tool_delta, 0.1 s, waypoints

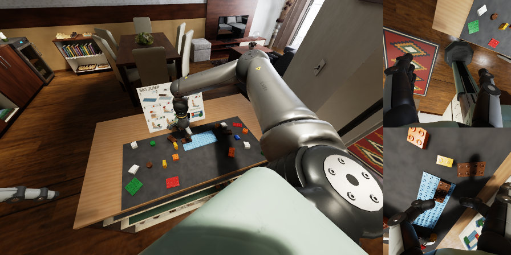R -51 603 491, 0 100 -3, -73 2 68, 43, tips 0 -31 128, 23 101 131, 0 30 130, -23 101 131. L -371 304 36, 1 100 0, 84 -1 54, 126, tips 0 76 145, 23 -74 147, 0 -74 147, -23 -74 147. Base. Head -33 48. Camera 688, 0 74 67, 100 0 0

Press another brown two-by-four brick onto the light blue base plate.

R510512497499499463501t500500500i500502498m500500500r500502498 L500500500501500500500 B500500500 E504499
